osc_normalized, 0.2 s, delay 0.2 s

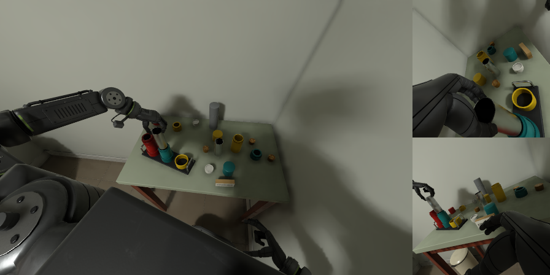R 198 -86 103, -17 92 -35, 98 18 0, 76, tips 13 -5 104, 20 84 105, 5 84 105, -8 34 56, -18 33 50. L 397 377 231, -1 0 -100, -64 77 0, 37, tips 13 -13 104, 20 -63 105, 5 -63 105, -8 -35 47, -18 -35 43. Base. Head 23 52. Camera 120 31 678, 57 24 -78, 39 -92 0

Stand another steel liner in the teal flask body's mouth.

[0.000, -0.002, 0.000, 0.000, 0.000, 0.000, -0.90, 0.000, 0.000, 0.000, 0.000, 0.000, 0.000, 0.000, 0.000, 0.000, 0.000, 0.000, 0.000, 0.000, 0.000, 0.000, 0.000, -0.004, -0.021, 0.000, 0.000, 0.000, 0.44, 0.000, 0.000, 0.000, 0.000, 0.000, 0.000, 0.000, 0.000, 0.000, 0.000, 0.000, 0.000, 0.000, 0.000, 0.000, 0.000, 0.000, 0.000, 0.000, 0.000]
